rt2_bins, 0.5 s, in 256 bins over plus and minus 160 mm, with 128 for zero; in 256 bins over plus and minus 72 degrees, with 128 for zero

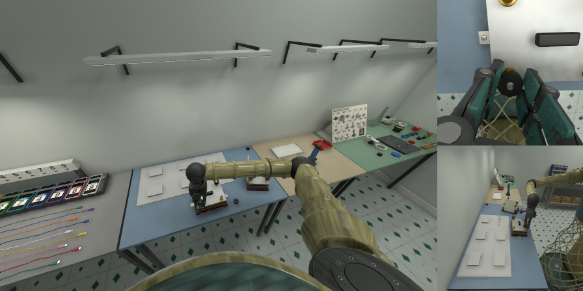R 551 -66 109, 0 0 -100, -34 -94 0, 28. Base. Camera 131 -28 829, 73 -25 -64, -32 -95 0

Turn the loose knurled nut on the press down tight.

0 128 128 128 128 128 112 214 128 128 128
